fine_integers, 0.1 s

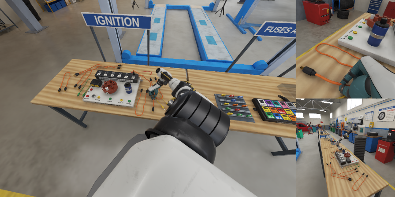R 308 -482 18, -29 37 -88, 79 61 0, 0, tips 15 37 124, 17 48 125, 6 45 63, -10 43 56, -22 42 51. Base. Head -52 55. Camera 35 -64 736, 35 -45 -82, -79 -61 0
30815,-48219,1779,-11836,-24124,-2885,0,1516,3675,12431,1707,4842,12473,649,4513,6263,-1013,4266,5597,-2195,4187,5073,0,0,0,-9127,9612

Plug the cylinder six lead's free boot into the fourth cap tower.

30831,-48305,2054,-11829,-24122,-2889,41,1716,5475,11731,2107,3142,11673,652,4439,6319,-1063,4218,5655,-2129,4111,5139,-6,-4,-2,-9124,9612
